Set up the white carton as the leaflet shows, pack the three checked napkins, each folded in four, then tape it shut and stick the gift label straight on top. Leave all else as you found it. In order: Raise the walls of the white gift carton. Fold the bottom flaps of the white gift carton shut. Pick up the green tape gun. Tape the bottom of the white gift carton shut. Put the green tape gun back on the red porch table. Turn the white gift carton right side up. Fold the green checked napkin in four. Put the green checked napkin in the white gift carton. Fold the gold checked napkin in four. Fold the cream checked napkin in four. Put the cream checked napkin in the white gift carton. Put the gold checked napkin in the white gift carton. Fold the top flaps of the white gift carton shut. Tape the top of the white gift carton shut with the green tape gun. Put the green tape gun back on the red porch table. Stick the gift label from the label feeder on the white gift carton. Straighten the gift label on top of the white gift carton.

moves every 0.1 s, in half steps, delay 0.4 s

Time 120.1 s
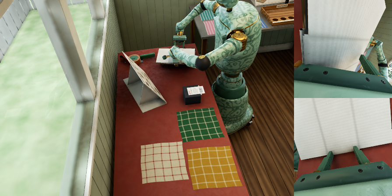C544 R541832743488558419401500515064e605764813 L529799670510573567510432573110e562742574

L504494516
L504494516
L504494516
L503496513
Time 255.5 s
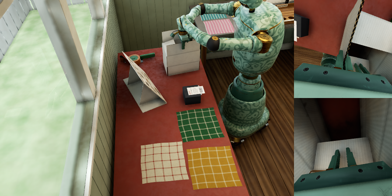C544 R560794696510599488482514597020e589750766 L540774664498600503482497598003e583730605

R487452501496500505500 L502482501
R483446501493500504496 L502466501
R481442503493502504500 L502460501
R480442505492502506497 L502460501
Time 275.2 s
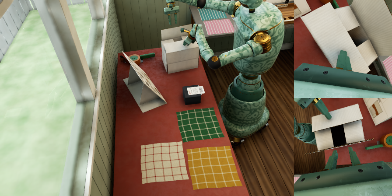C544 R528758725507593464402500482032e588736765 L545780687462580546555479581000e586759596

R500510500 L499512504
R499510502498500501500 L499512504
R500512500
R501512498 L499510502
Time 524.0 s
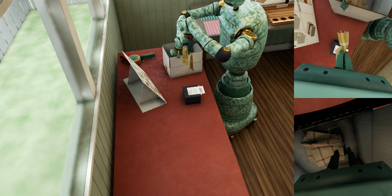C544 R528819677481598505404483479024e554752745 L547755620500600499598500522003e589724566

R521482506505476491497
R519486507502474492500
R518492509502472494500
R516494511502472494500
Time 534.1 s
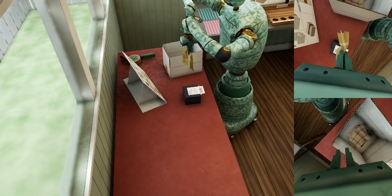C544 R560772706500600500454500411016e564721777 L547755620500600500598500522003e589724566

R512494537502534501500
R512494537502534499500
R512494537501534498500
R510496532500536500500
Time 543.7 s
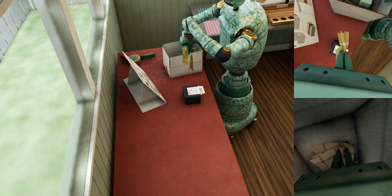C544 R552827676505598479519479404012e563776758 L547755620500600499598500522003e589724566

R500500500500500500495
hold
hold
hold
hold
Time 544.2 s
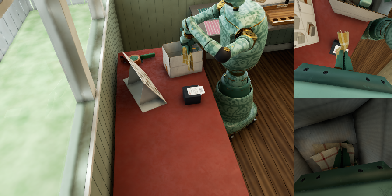C544 R552826676505598479519479404002e563776758 L547755620500600499598500522003e589724566

hold
Re494488500
Re482464503
R500496500e478446504
Re479440500
R500498500e480438498
R500498500500502500500e485450496
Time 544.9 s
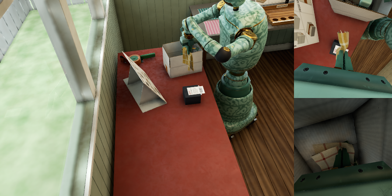C544 R552827676505598480519479404002e562775758 L547755620500600499598500522003e589724566

Re492474498
hold
hold
hold
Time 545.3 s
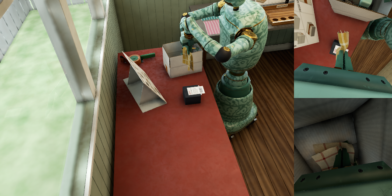C544 R552827676505598480519479404002e557762758 L547755620500600499598500522003e589724566

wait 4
R503500497496500499500
R505502495494502498500
R508502494492502500500
R508500494492502500500
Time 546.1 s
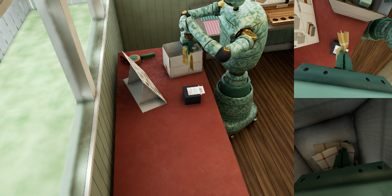C544 R552826676505598480518479404002e556759758 L547755620500600499598500522003e589724566

R508500494492502498500
R508502494492502498500
R508502494492502498500
R505500495492502498500
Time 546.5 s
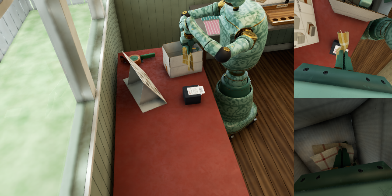C544 R553827675505597476517475405002e557761759 L547755620500600499598500522003e589724566

R505500497
R502500499
hold
hold
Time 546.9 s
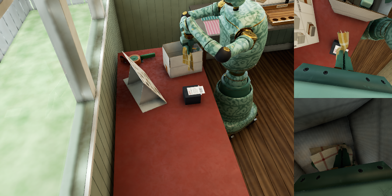C544 R554827673506595470515470406002e558763761 L547755620500600499598500522003e589724566

R502498501498500499510
R502496501496500499516
R502496501
R501494498499500498500
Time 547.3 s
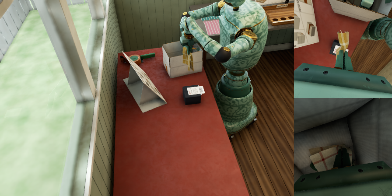C544 R555827673507595469515468406002e559764762 L547755620500600499598500522003e589724566

R501484498
R502476501502500501500
R501472502504500501500
R501472502504500501504
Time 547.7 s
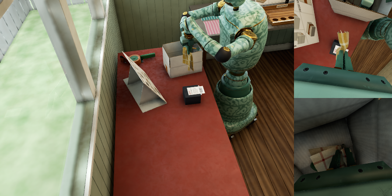C544 R555827673507594467514466407018e559764763 L547755620500600499598500522003e589724566

R499472502
R501468502504500501500
R499456510508500500500
R497446518512500501500
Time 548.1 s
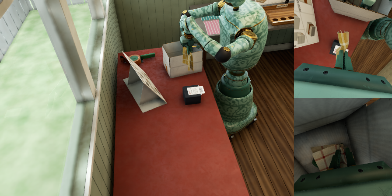C544 R555822673507595468514468406019e558761762 L547755620500600499598500522003e589724566

R496440522513500504500
R498440522512500501497
R496438522512500501500
R496440522514502502500
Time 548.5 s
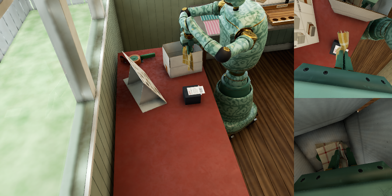C544 R555813675507596473514472405022e556754762 L547755620500600499598500522003e589724566

R502438521514506502500
R506434523514510502500
R507432525514512502500
R508434523514512502500
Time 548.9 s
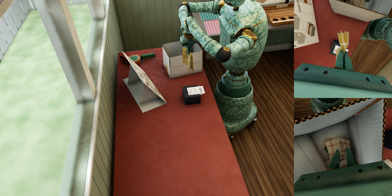C544 R553800680504598482515481403019e555742762 L547755620500600499598500522003e589724566

R508434523514512502500
R507438525513512499500
R509458534508522500500
R513482541504534499500
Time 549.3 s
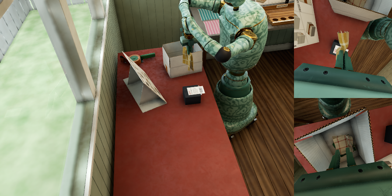C544 R554786685501600492507492401019e556728762 L547755620500600499598500522003e589724566

R515490544501536498500
R515492544500538500500
R515492544500538500500
R513492543501536498500
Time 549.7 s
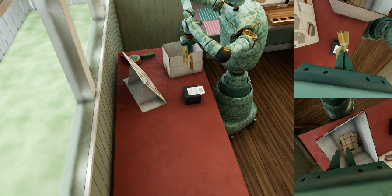C544 R556775692500600500493500400019e560715763 L547755620500600500598500522003e589724566

R513492543501536498500
R515492542500538500500
R515492542500538500500e533480536
R515492544502536499500
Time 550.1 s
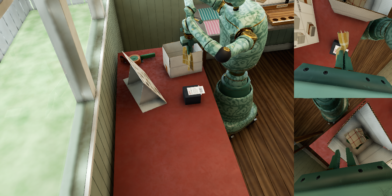C544 R559773701500600499464499407019e565711773 L547755620500600500598500522003e589724566

R513492543502536499500
R513492543500536500500
R515492544500538500500
R515494542501538498500
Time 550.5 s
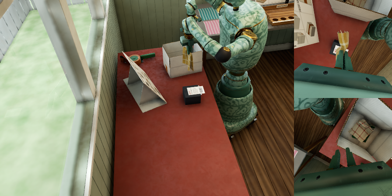C544 R562772711500600499439499421019e572708782 L547755620500600500598500522003e589724566

R511498534501536498500
R509502527501536498500
R507502525502536501500
R508502523502536501500
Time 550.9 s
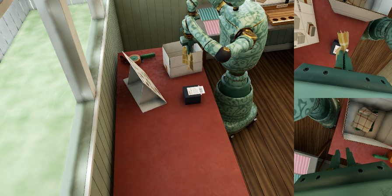C544 R565770721500600499419499442019e580706790 L547755620500600499598500522003e589724566

R510502524500538500500
R509502526500538500500
R507504525501536498500
R507504525501536498500
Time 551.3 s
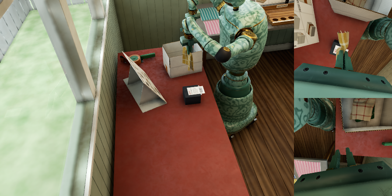C544 R567771727500600500406500467019e586706796 L547755620500600500598500522003e589724566

R507504525500536500500
R509502526500538500500e519518520
R510502524500538500500e517522521
R509504521501534498500e513526520
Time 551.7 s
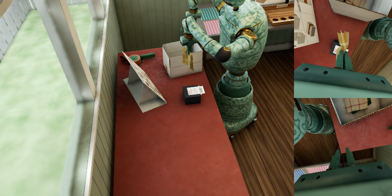C544 R569772732500600499400500495019e591707801 L547755620500600499598500522003e589724566

R504502514502520499500e505516512
hold
R502498501500500500500
hold
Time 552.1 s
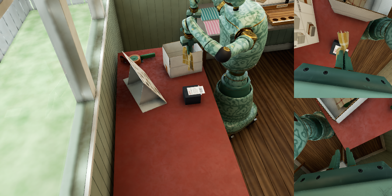C544 R570772738500600499403500524019e596711806 L547755620500600499598500522003e589724566

hold
R500500500
hold
hold
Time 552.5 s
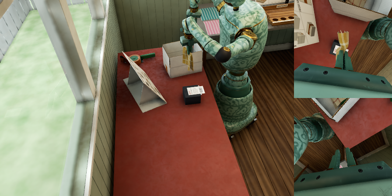C544 R571772739500600500405500530019e596713807 L547755620500600499598500522003e589724566

hold
hold
L503496526e490484512
L507494550e484470527
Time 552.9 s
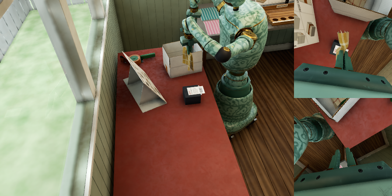C544 R571773739500600500405500530019e596713807 L547755620500600499598500522003e589724566

L508492560e479474531
L508492558e476484533
L508492558e476486533
L508492558e475486539
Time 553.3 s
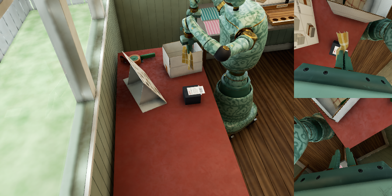C544 R571772739500600500405500530019e596713807 L547754624500600499598500522003e588722567

L508492558
L508494558
L508492558
L508492558
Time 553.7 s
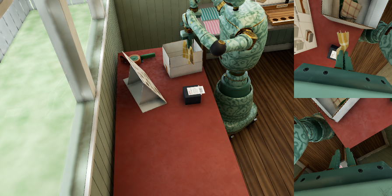C544 R571772739500600500405500530019e596713807 L549753637500600499598500522003e583718575

L509494563
L509496565498498499500
L509494565
L511494565498500499500e481490559
